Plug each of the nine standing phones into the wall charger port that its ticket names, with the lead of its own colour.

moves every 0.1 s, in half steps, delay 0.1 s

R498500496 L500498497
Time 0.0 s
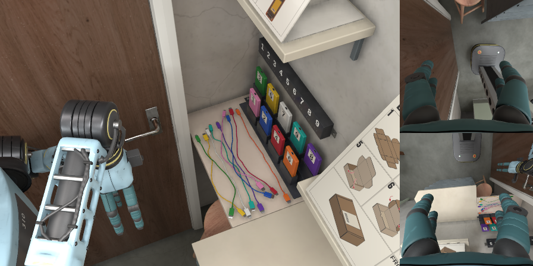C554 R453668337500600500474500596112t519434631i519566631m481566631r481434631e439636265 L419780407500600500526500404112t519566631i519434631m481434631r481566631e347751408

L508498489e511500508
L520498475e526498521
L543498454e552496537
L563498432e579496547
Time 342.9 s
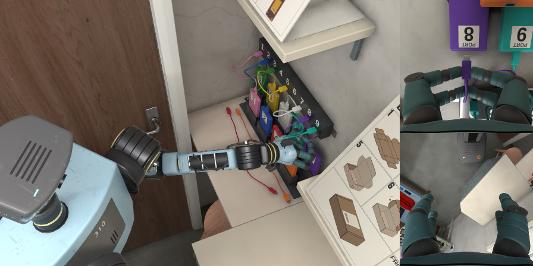C554 R468671278500600500549500587112t519434631i519566631m481566631r481434631e408639237 L570751420590527533466500594006t519511607i519489608m481495606r481505606e445755408

L546506521500500497500
L526510511
hold
hold
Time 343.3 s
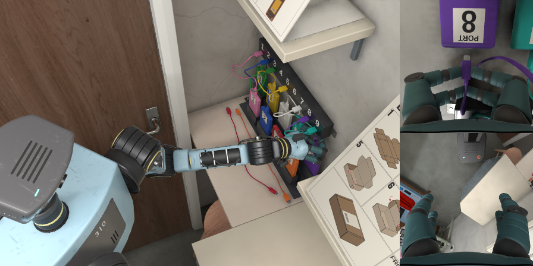C554 R468671278500600500549500587112t519434631i519566631m481566631r481434631e408639237 L578751423591526533466501594006t519511607i519489608m481495606r481505606e453754410

hold
hold
L499502502498504499500
L499506502498506499500
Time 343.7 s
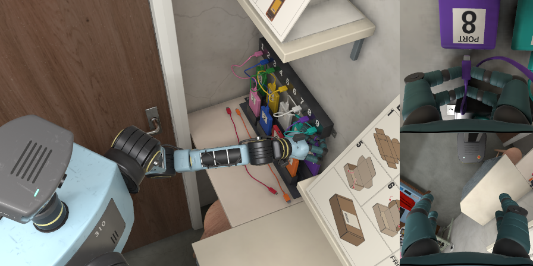C554 R468671278500600500549500587112t519434631i519566631m481566631r481434631e408639237 L578752423591526532466502594006t519511607i519489608m481495606r481505606e453754410

L499508502
L499508502
hold
hold
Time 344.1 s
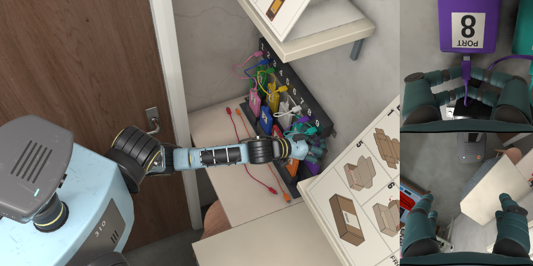C554 R468671278500600500549500587112t519434631i519566631m481566631r481434631e408639237 L578753423592526530468502595006t519511607i519489608m481495606r481505606e452754411

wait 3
L496498499
L494500498
L494502498
L496504499
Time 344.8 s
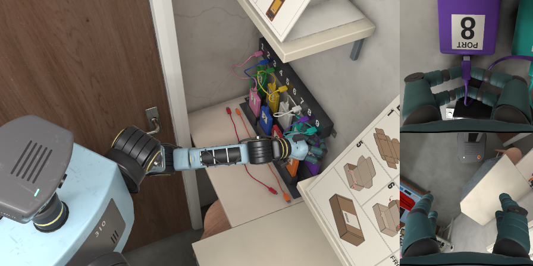C554 R468671278500600500549500587112t519434631i519566631m481566631r481434631e408639237 L578753423592526530468502595006t519511607i519489608m481495606r481505606e452754411

L496504499
L497506500
L498510499
L500514500
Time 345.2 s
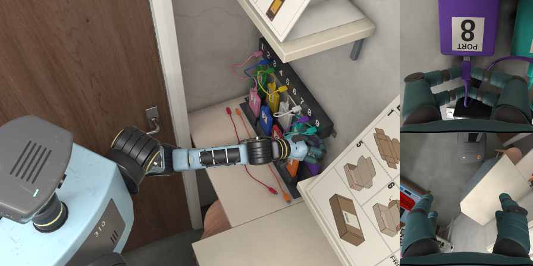C554 R468671278500600500549500587112t519434631i519566631m481566631r481434631e408639237 L578754423592526530468502595006t519511607i519489608m481495606r481505606e452754411

L502516501
L502520504
L502522504
L504526505
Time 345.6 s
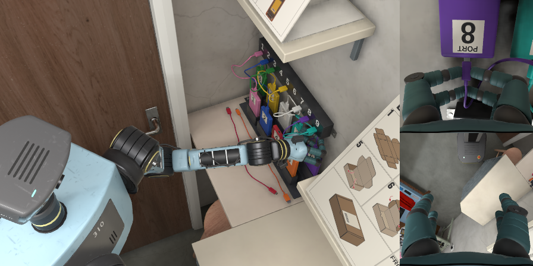C554 R467671278500600500549500587112t519434631i519566631m481566631r481434631e408639237 L578754423592525530469502595006t518511607i519489608m481495606r481505606e452754410

hold
hold
hold
hold
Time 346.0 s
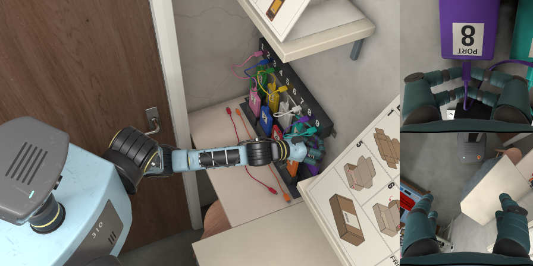C554 R467671277500600500549500587112t519434631i519566631m481566631r481434631e408639237 L577755423592526530469502595006t518511607i519489608m481495606r481505606e452754410

hold
L504522505
L505524506
L505528506
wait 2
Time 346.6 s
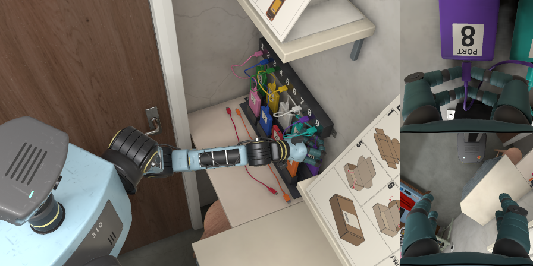C554 R466671277500600500549500587112t519434631i519566631m481566631r481434631e408639237 L577755423592526530469502595006t518511607i519489608m481495606r481505606e452754410

hold
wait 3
L507530507
L507532507
hold
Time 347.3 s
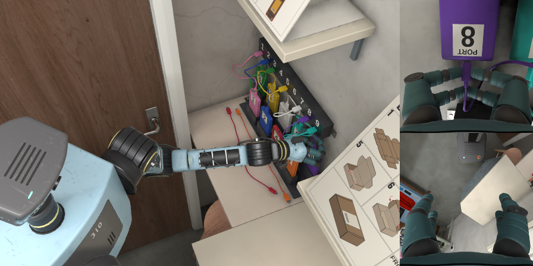C554 R466671277500600500549500587112t519434631i519566631m481566631r481434631e408639237 L577755423592526530469502595006t518511607i519489608m481495606r481505606e452754410

L507532507
hold
hold
hold
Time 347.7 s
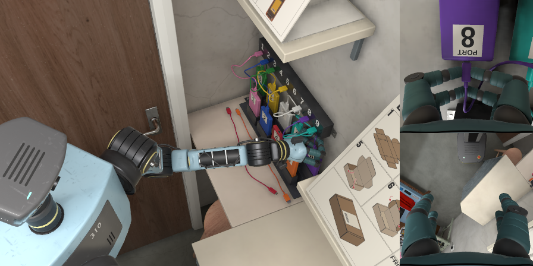C554 R466671277500600500549500587112t519434631i519566631m481566631r481434631e408639237 L577756423592526529469502595006t518511607i519489607m481495606r481505606e453754410

L505528506
L504530505
L504534505
L505534506
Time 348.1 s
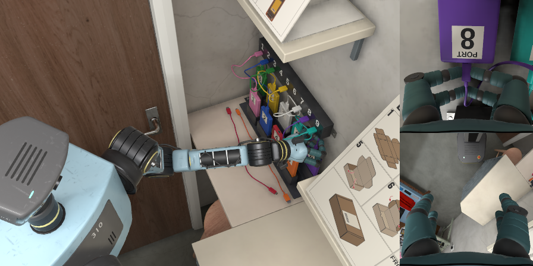C554 R466671277500600500549500587112t519434631i519566631m481566631r481434631e408639237 L578756423592526530469502595006t518511607i519489607m481495606r481505606e453754410

hold
hold
hold
L502514504t500494496i500510493m500508494r500492494
L497498500t501500500i500501500m500499500r500499500
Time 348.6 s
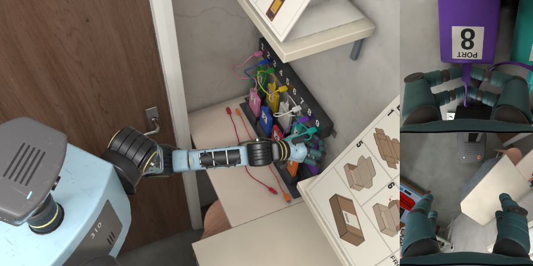C554 R466671277500600500549500587112t519434631i519566631m481566631r481434631e408639237 L578756423592526529469502595006t518511606i519489607m481495606r481505606e453754410

L497494500t500502500i500498500m500498500r500502500
Lt500504500i500496500m500496500r500504500
Lt500510501i500490500m500487500r500514500
Lt500514504i500485502m500484502r500517502
